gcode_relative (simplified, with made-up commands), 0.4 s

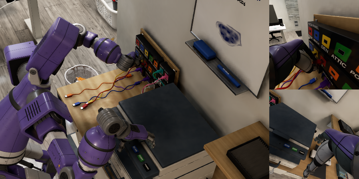R 340 -481 459, 0 0 -100, 100 0 0, 96, tips 15 -12 123, 21 106 124, 4 106 125, -13 107 122. L 680 224 166, 58 2 -82, -12 -99 -11, 3, tips 17 -34 124, 17 -59 125, 7 -45 62, -10 -44 55. Base. Camera -61 -1308 1675, 30 64 -71, 92 -38 4

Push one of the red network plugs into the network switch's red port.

T2 G91 G1 X1.7 Y-2.8 Z1.0 A0.0 B0.0 C1.1 S0.0
T2 M100 (thumb) 1.4 -9.4 -6.2
T2 M100 (index) 3.3 9.8 -7.7
